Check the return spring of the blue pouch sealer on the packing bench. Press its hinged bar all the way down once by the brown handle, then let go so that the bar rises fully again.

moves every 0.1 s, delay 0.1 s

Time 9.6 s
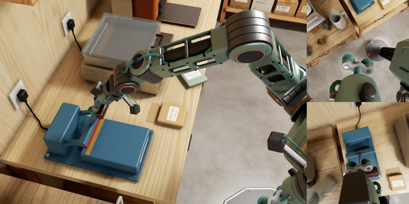C551 R454697404444582515526500597040e551615386 L557642304479596517586509550040e638603276

R467482510
R470485509500500500500
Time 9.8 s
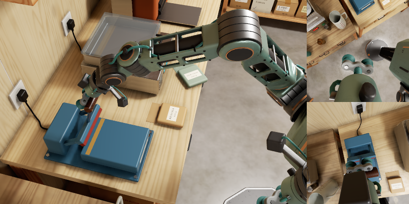C551 R446692406445582514526500597040e547617390 L557642304479596517586509550040e638603276

R474487508500500500500
R478487507500500500500
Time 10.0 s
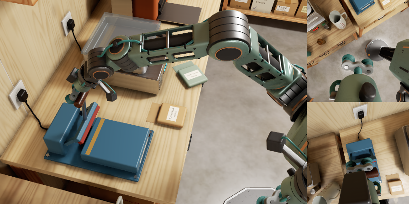C551 R439689408446583514526500597040e542620393 L557642304479596517586509550040e638603276

R487483505
R497476502
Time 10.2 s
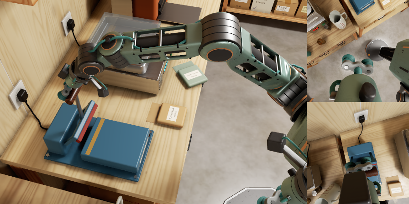C551 R433686409446583514525500597040e538624396 L557642304479596517586509550040e638603276

R509470497
R519466494
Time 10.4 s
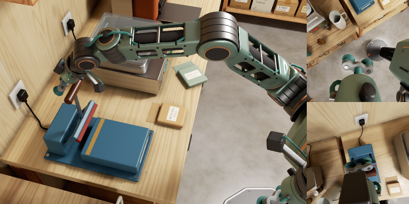C551 R432682410446583514526500597040e539623397 L557642304479596517586509550040e638603276

R527463492
R531462491
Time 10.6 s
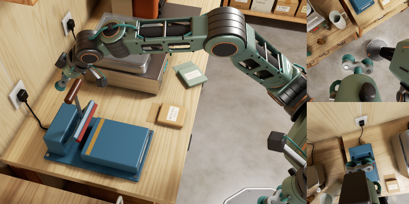C551 R436674409446583514525500597040e543619396 L557642304479596517586509550040e638603276

R531462491
R528465492
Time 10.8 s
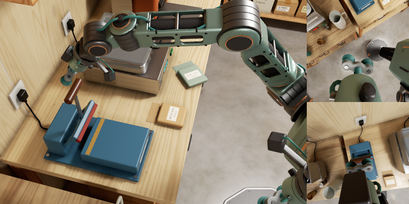C551 R443666407446583514525500597040e550613395 L557642304479596517586509550040e638603276

R521474494e522487493
R514483496
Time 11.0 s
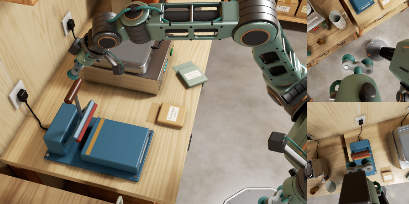C551 R449658405445583514526500597040e557609394 L557642304479596517586509550040e638603276

R507492498
hold
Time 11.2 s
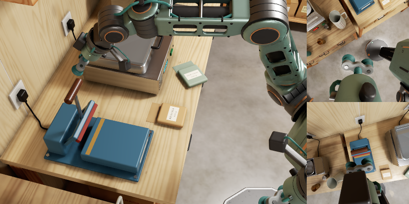C551 R453654404445583514526500597040e560607392 L557642304479596517586510550040e638602276

hold
hold
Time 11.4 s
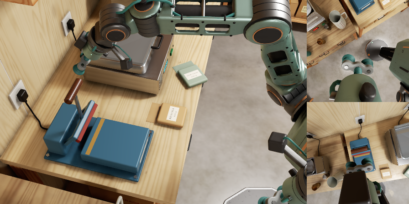C551 R453654404446583514526500597040e561606392 L557642304479596517586509550040e638603276

hold
hold
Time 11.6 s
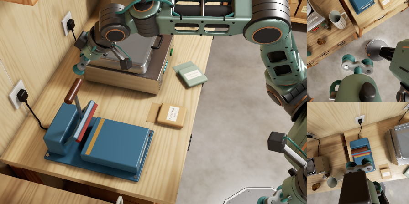C551 R453654404446583514526500597040e561606392 L557642304479596517586509550040e638603276

hold
hold
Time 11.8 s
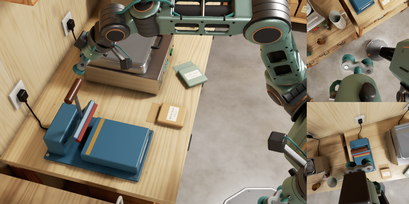C551 R453654404446583514526500597040e561606392 L557642304479596517586509550040e638603276

hold
hold
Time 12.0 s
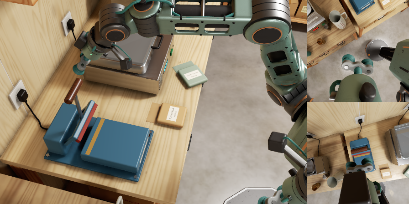C551 R453654404446583514526500597040e561606392 L557642304479596517586509550040e638603276

hold
hold
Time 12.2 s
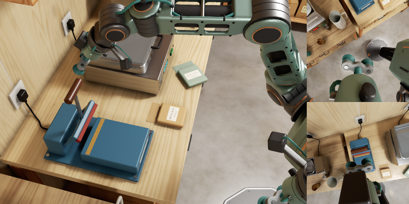C551 R453654404446583514526500597040e561606392 L557642304479596517586509550040e638603276

done
